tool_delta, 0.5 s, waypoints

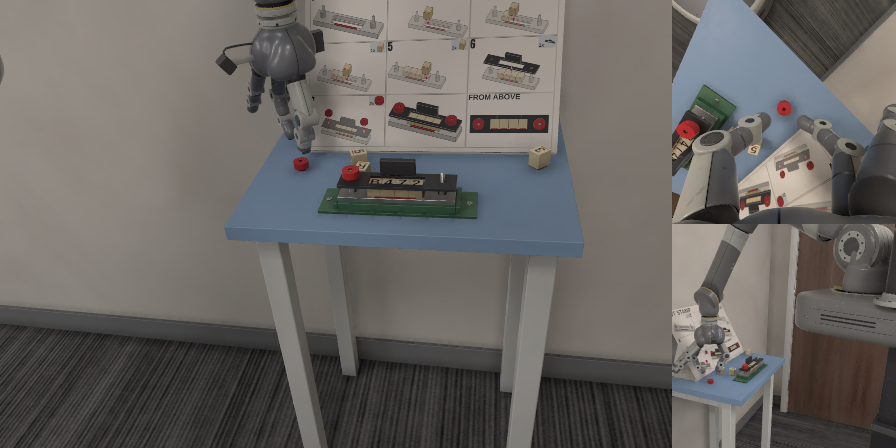R -109 409 851, 0 100 -1, -43 1 90, 35, tips 0 -30 176, 30 125 157, 0 28 178, -30 125 157. Base. Camera 477, -6 57 82, 99 11 0

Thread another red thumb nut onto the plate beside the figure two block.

R499500547499499452501t500500500i500500500m500499500r500501500 B500500500
